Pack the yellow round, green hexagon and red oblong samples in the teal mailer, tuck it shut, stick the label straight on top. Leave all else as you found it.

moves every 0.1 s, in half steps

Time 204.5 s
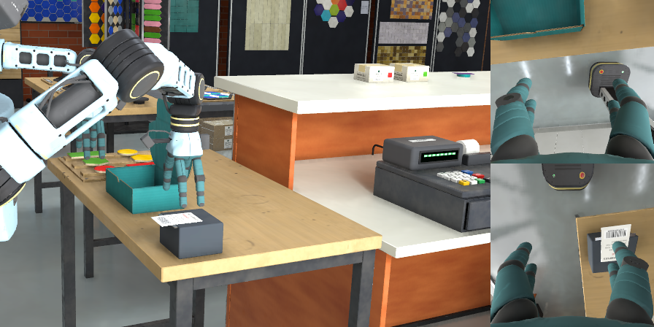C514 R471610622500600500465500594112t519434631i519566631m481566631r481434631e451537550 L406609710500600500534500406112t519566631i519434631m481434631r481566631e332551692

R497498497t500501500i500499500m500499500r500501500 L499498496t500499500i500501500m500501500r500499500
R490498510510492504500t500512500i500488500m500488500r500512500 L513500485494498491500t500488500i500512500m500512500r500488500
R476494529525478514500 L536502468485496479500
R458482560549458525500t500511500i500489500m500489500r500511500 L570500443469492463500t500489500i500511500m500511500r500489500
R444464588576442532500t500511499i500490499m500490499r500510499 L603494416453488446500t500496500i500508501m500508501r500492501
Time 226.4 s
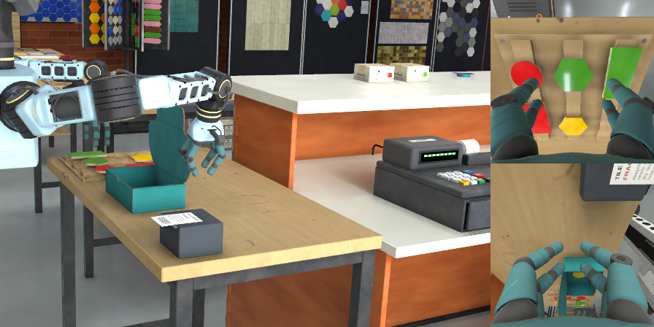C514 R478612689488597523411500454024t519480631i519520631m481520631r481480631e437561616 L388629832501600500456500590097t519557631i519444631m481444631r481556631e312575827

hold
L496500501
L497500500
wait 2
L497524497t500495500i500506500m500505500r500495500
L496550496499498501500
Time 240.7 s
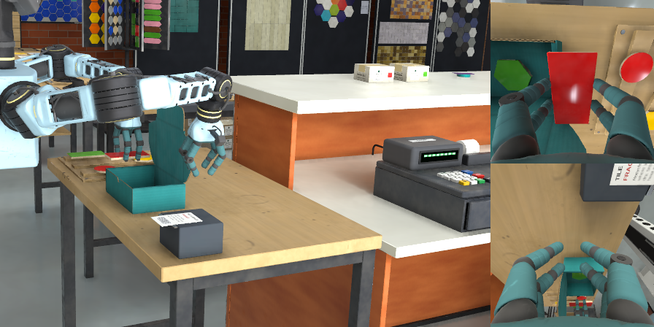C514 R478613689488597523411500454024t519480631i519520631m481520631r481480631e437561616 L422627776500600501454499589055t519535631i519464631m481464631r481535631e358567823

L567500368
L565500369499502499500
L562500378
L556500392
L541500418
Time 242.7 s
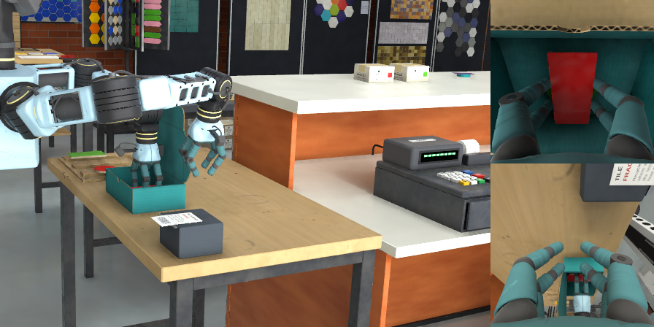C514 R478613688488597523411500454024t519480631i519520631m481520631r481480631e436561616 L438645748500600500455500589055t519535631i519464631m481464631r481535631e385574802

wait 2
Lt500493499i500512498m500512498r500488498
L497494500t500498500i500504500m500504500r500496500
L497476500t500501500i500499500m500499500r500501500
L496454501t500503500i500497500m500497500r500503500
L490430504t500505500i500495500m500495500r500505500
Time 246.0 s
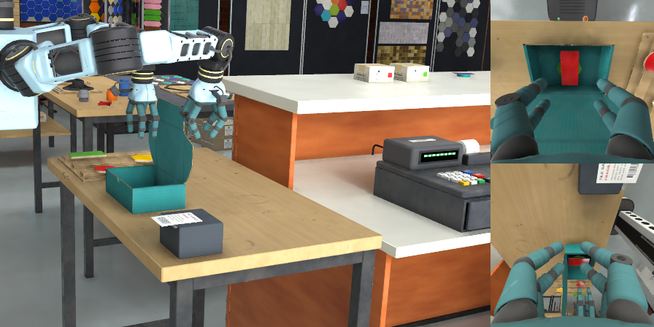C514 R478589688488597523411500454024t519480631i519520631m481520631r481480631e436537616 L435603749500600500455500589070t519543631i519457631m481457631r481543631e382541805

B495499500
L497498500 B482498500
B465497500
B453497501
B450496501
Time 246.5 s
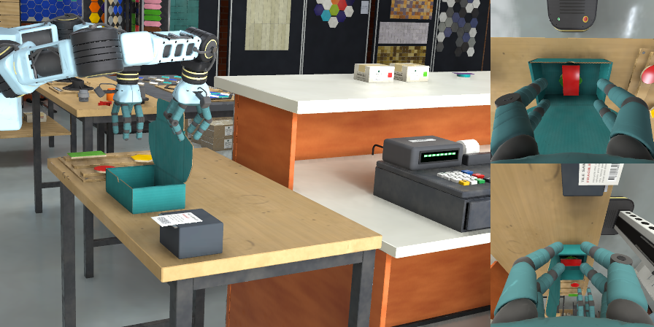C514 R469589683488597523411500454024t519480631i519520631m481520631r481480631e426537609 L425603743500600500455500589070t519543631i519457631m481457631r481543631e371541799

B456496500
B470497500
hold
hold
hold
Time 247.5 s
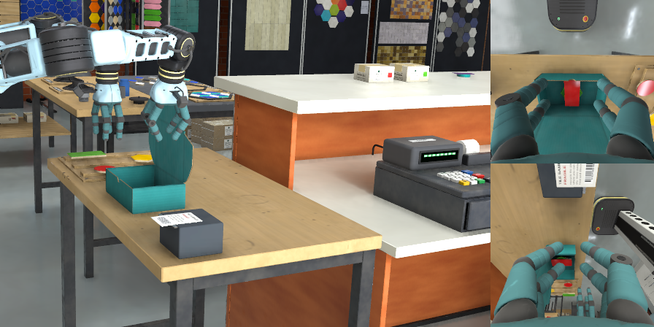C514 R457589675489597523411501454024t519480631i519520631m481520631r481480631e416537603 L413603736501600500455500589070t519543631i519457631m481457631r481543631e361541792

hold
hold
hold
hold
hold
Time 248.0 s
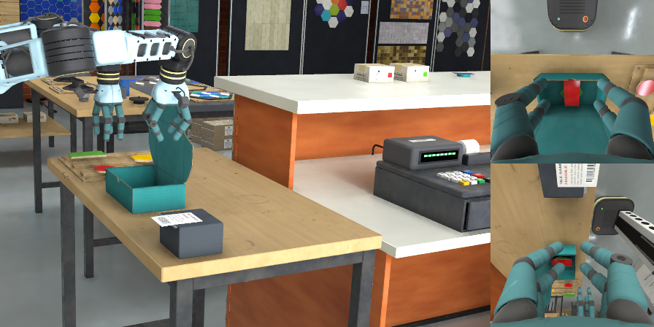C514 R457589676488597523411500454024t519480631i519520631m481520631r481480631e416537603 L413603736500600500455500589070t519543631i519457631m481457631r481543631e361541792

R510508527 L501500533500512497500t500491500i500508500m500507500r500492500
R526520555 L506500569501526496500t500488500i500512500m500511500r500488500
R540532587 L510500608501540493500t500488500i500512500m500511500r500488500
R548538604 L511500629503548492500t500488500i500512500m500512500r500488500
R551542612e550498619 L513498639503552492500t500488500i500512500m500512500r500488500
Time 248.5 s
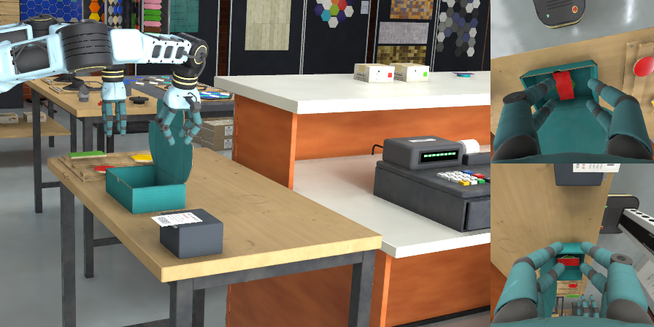C514 R464594689487597523411499454024t519480631i519520631m481520631r481480631e422535614 L416603753504600500476501597041t519528631i519471631m481469632r481529631e354543799

R552544614e544508628 L511498640504554490500t500493500i500511500m500512500r500489500
R547542614500502497500e535514633 L511498640504554490500i500506499m500507499r500494499
R540540612 L513498639504558490500t500497500i500504500m500505500r500496500
R519534608 L518498639503566489500t500496499i500505498m500505498r500495498e454510528
R500530600 L524498636500576489500t500499500i500501500m500501500r500499500
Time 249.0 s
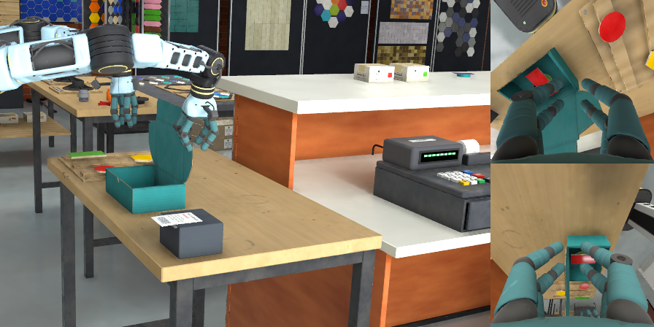C514 R473603712487597522411499454024t519480631i519520631m481520631r481480631e429538640 L420603782511599498518500598023t519520631i519481630m481480631r481519630e342546808

R482522587 L528498621497586486500t500497499i500506498m500506498r500494498
R475516572 L533498599495594486500t500500501i500499501m500500501r500501501
R477508545 L539500565492598486500
R487504521 L543500536490598487500
L551504498490586490500
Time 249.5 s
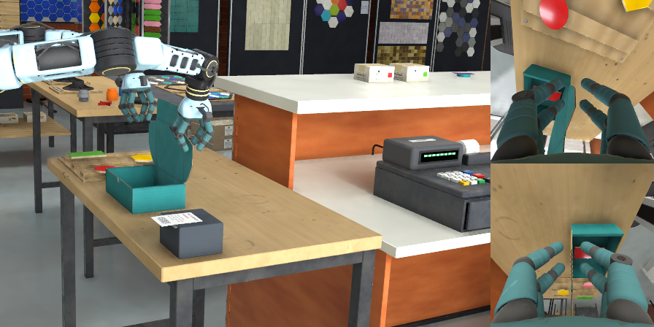C514 R469605724488597522411500455024t519480631i519520631m481520631r481480631e429541650 L428603799513598483575501567023t519520631i519480631m481481631r481519631e342550808

L554508467492570491500m500499500e568514456
L549510450494546494500e563504455
Re499500507 L537508447e546504467
L523504458500510497500e527504476
L513502468
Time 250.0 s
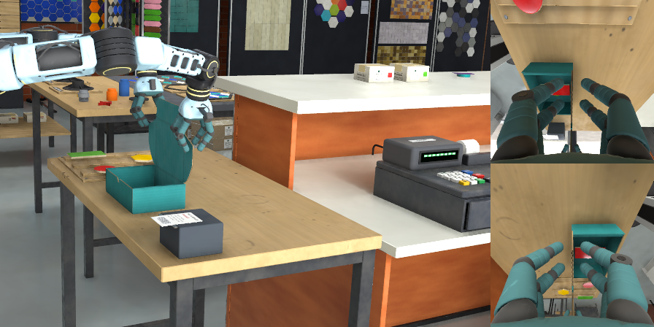C514 R470605723488597523411500455024t519480631i519520631m481520631r481480631e429541650 L436605791511597477589501545023t519520632i519480631m481480631r481520631e353551801

hold
hold
L499500496
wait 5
L497498497
hold
hold
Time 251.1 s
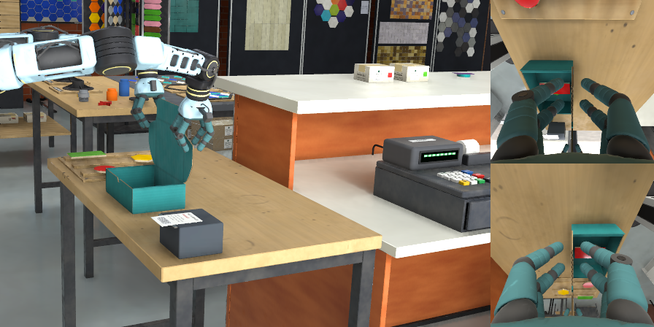C514 R470605723488597523411500455024t519480631i519520631m481520631r481480631e429540650 L437605788511597477590501544023t519520632i519480631m481480631r481520631e354552800

R496500501t500505500i500495500m500495500r500505500 L499498496t500494500i500505500m500506500r500495500
R494502503501500501500 L500500494
R494504503t500505500i500495500m500495500r500505500 L501502493500498500500t500494500i500505500m500506500r500495500
R494504503t500505500i500495500m500495500r500505500 L501504493t500494500i500505500m500506500r500495500
R494502503500502500500t500505500i500495500m500495500r500505500 L501504493t500494500i500505500m500506500r500495500
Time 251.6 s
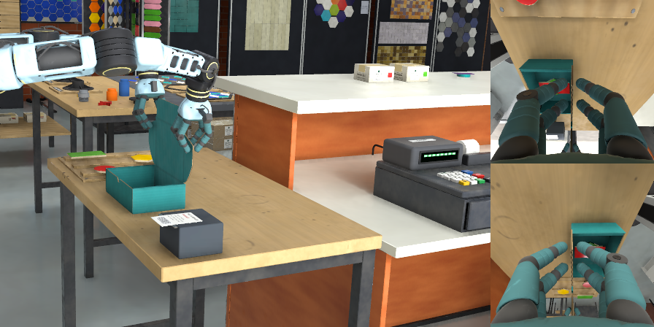C514 R469606724488596523411500455012t519486631i519514631m481514631r481486631e429541651 L437606788511597477589501545011t519513632i519486631m481486631r481514631e354552800

R494502503500504500500t500505500i500495500m500495500r500505500 L499502493499496499500t500494500i500505500m500506500r500495500
R490500498500516500500t500505500i500495500m500495500r500505500 L494500491499484499500t500494500i500505500m500506500r500495500
R486500494500530500500t500505500i500495500m500495500r500505500 L489500491500470497500i500505500m500506500r500495500
R482498493500540500500t500503500i500495500m500495500r500505500 L485498490501460499500t500499499i500505500m500501499r500495500
R482498493500546500500t500502498i500497498m500497498r500504498 L483500488501456499500t500496498i500503499m500505498r500498499
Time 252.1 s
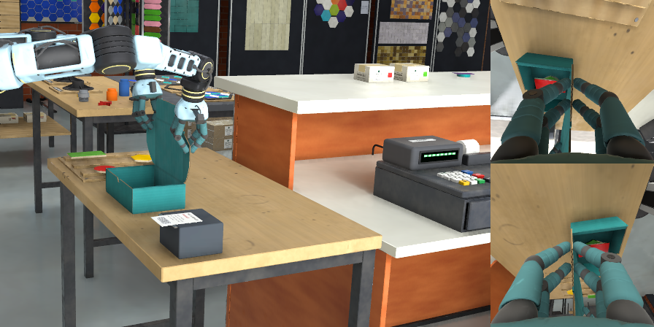C514 R467606724492597525405500470000t519491632i519508632m481509632r481492632e429539648 L436606786516597479581500559000t519508632i519492632m481490632r481507631e351552802

R483500494500546500500t500506496i500491495m500491495r500509495e496480482 L485500487500454500500t500491496i500508496m500511495r500493496
R483500497500548500500t500511494i500487492m500485491r500514492e495476486 L487500487500452500500t500487494i500513493m500517492r500488493e483490508
R482498498500548500500t500512495i500487493m500483491e493474490 L487498487499452501500t500486493i500515492m500519490r500486493
R482496498500548500500i500488494r500512494e493474493 L489498486500452500500m500518491r500487494
R482496498500548500500m500484492 L489498486499452499500t500487494
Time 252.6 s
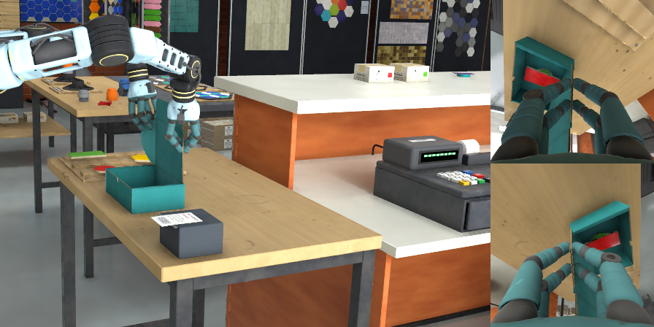C514 R465607724501597526400500504000t519492631i519506630m481508631r481494630e428534644 L434606784522597486557499582000t519506631i519493631m481492631r481506630e347550805

R480496500500548500500t500510495 L490498484499452499500
R482498501500548500500e499494499 L490498484499454501500
R482498504500546500500e500500500 L492498483499454501500
R484498504500546500500e500502500 L493498484500454500500
R483498505500548500500e500500506 L495498483500452500500
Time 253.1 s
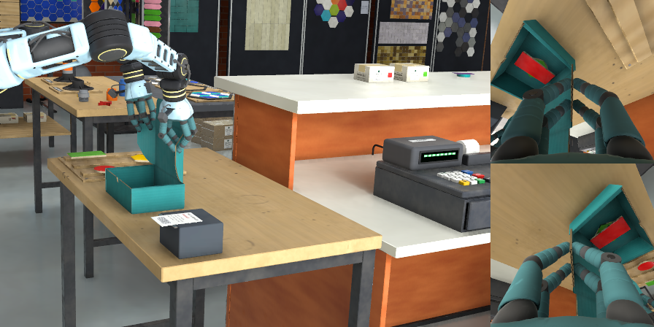C514 R462607724509597524407500536000t519492630i519506630m481508630r481494630e427532643 L433606781525597493527500596000t519506631i519493631m481493631r481507630e345548806

R483498505500548500500 L495498483500452500500
R483498508500548500500 L496498482500452500500
R484498507500548500500 L497498483500452500500
R486498508500548500500 L497498483500452500500
R486498508500548500500e498500521 L499498482500454500500
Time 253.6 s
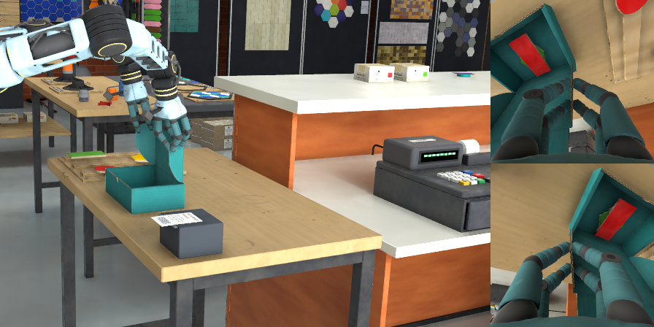C514 R459607726517597519425500566000t519492630i519506630m481508630r481494630e427529645 L433606778526597502493500600000t519506631i519493631m481493631r481507631e347547805

R486496511500546500500 L500498483499454499500e521488485
R486496511500546500500 L502498482499454499500
R487498513500546500500 L502498482499452499500
R487498510503548497500 L502500482500452497500
R484500507504546493500 L496502482503456494500
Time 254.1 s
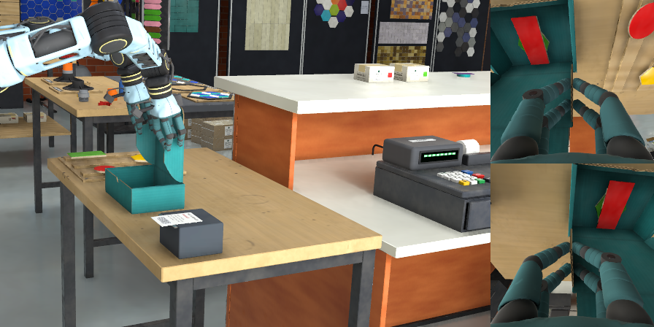C514 R457607728522597514447500585000t519492630i519506630m481507630r481493630e426528650 L433606776525596509463500593000t519506631i519493631m481493631r481507631e350545802

R475506497510534482500e494486503 L483508480509468483500
R465512487514518472500e497488483 L469512477516482470500
R458518480520506463500e502496467 L459520476519494462500
R455522477522500459500e506508466 L458524477520498458500
R456526478522500459500e512524472 L459528478520500458500
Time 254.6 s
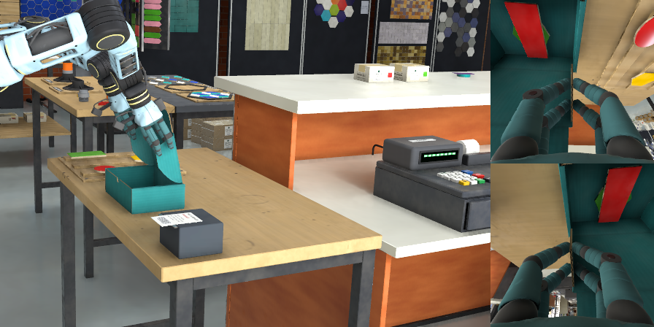C514 R451609726542589519460500592000t519492630i519506630m481508630r481494630e425526647 L428609772541588523450501587000t519506631i519493631m481493631r481507631e346544805

R459530481522500459500e516540482 L461532480520500458500
R461532483522500459500e520554489 L463534480520500458500
R465534484523500458500e521566496 L465538481520500458500
R466538485523500458500e520570509 L466540483522500459500
R469540486523500458500e517578517 L470542484522500459500
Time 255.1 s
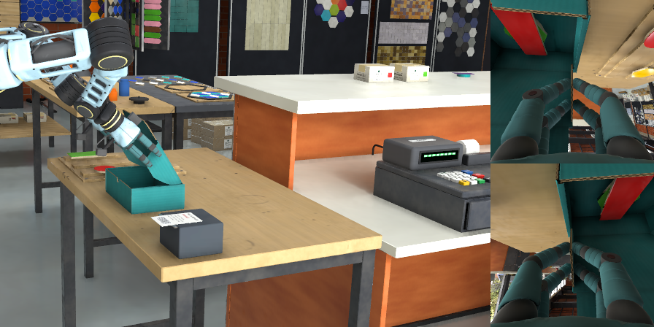C514 R444616722568566532459498591000t519492630i519506630m481507630r481493630e429536645 L421616768566566535451503587000t519506631i519493631m481493631r481507631e344550807

R470542487523500458500e514586523 L472544486522500459500
R475544488523500458500e511600520 L476546487520500458500
R476546490522500459500t500510496i500489495r500513493 L478550488520500458500
R479544490520500461500e497608520 L482548490522500459500
R483532494516500470500 L486536491516500470500e514560480
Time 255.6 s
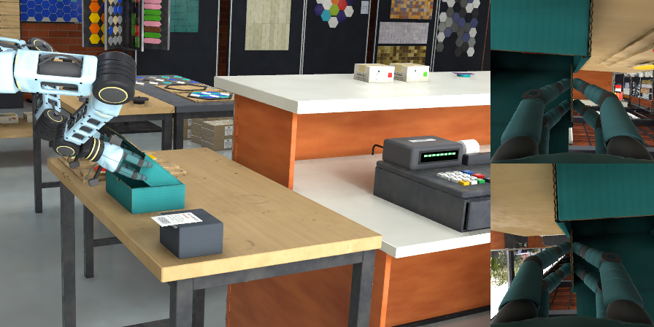C514 R439625720583539540458496591000t519492630i519506630m481507630r481493630e431555649 L416624766582539543452505588000t519506631i519492631m481493631r481507631e348562804

Le506538489
hold
Lm500516492r500485492
hold
hold
L496500499t500494498i500508497m500508497r500492497
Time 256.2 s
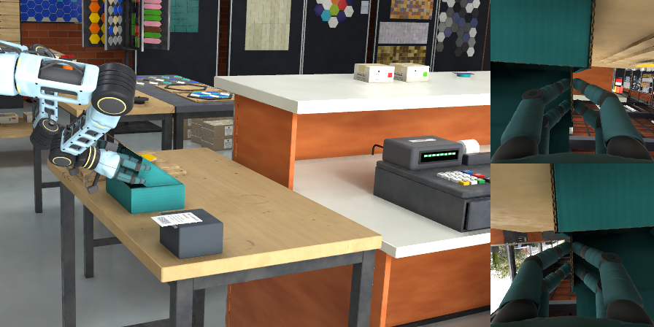C514 R439626720585534541458495591000t519492630i519506630m481507630r481493630e430561650 L416626765584534543453505588000t519506631i519492631m481493631r481507631e349566803

L492498497t500501500i500499500m500499500r500500501
L468490490t500502500i500498500m500498500r500502500e482514510
L444480491503502503500t500504500i500496500m500496500r500504500e460516522
R499500499 L433472526510512513500t500510499i500490500m500490499r500510499e410496551
L441470569517524523500t500521498i500482500m500479498r500518499e355472572
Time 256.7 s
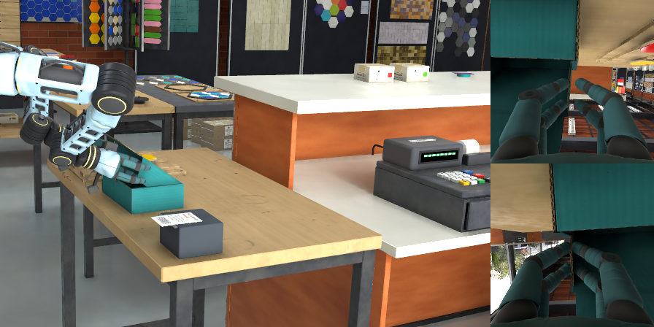C514 R439626720584535541458495591000t519492630i519506630m481507630r481493630e430561650 L409623765584535542454503589008t519512632i519488631m481486632r481512631e343568806

L469474603526536536500t500517499m500481497r500515500e322452573
L497476612532548544500t500509500m500488497e324446552
L531478595536554551500m500500498e382440528
L561478569538558553500i500499500m500505500r500502500e456432512
Re500500500 L583480542538560556500m500506501e524428499
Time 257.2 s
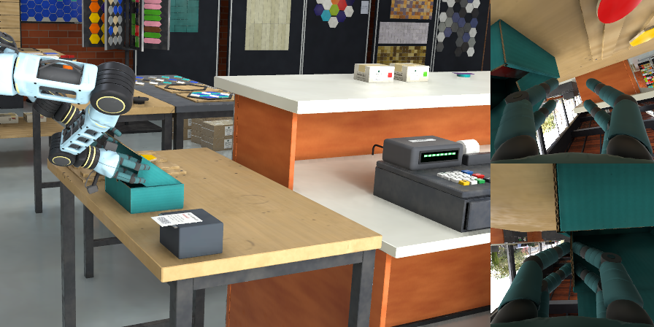C514 R438626720584534541458496591000t519492630i519506630m481508631r481494630e430561650 L409620784580554525488473596038t519527631i519473631m481467630r481526631e315557816

L594480528539560557500m500506501e569430488
L602484515539560557500e598428477
L607488504539560557500e622440462
L615494483538558556500
L619502462536556551500
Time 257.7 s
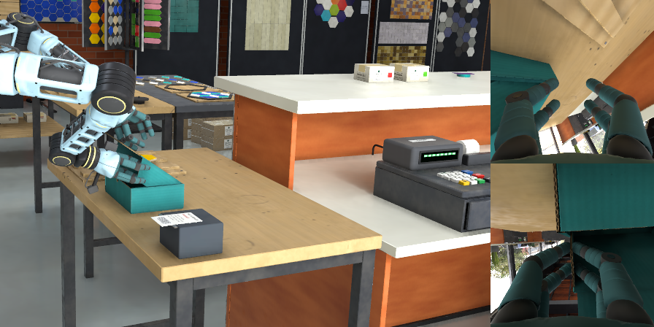C514 R438626720584535541458496591000t519492630i519506630m481508631r481494630e430561650 L430618788561578513542454578038t519527631i519473631m481473631r481527631e334543811

L617512436531550546500
L613520421526542538500
Rm500483492r500512495 L607526409524536536500
L600532408522534531500
L583540410520528526500
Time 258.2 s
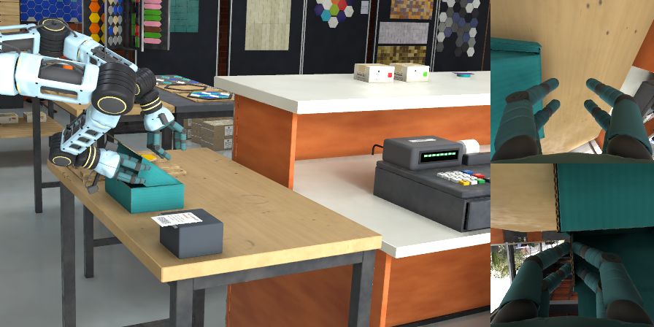C514 R438626720584535541458496591000t519492630i519506630m481508631r481494630e430561650 L454622773541590514575458551038t519527631i519473631m481473631r481527631e363545789

L560548416514522520500
L530552431
L509552446506506506500
L496538467
hold
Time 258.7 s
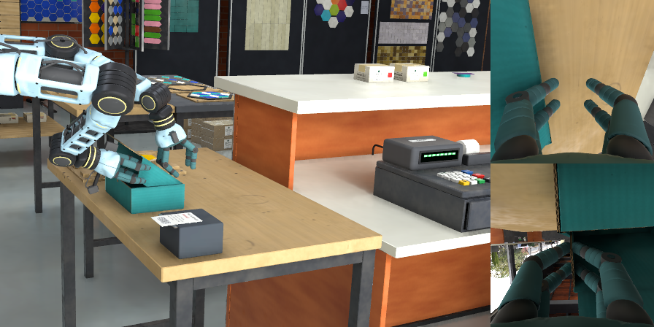C514 R439626720585534541458496591000t519492630i519506630m481508631r481494630e430561650 L462632759534593516583462541038t519527631i519473631m481473631r481527631e373556772

hold
hold
hold
R497498500t500508497i500492497m500487494r500509496e500506494 Li500499500
R492496497t500503499i500497499m500495498r500503499e499516487 Lm500498501
R469488486500500500500t500499500i500501500m500501500r500499500e499526476
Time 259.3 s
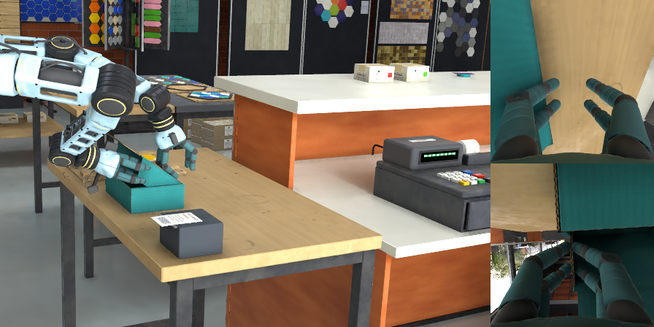C514 R438626720584534541458496591000t519492631i519507631m481509631r481494631e430562649 L462632759534593516583462541037t519527631i519474631m481474631r481527631e373556771

R442476475496498499500t500497500i500503500m500503500r500497500e497526477 Li500498500e501498496
R422462475476488493500t500495500i500505500m500505500r500495500 Li500499500
R412452485454474484500t500493500i500507500m500506500r500492500
R415450499434464478500t500496500m500504500r500492499 Lm500501500
R422450512422456475500t500498500r500495500e496436562
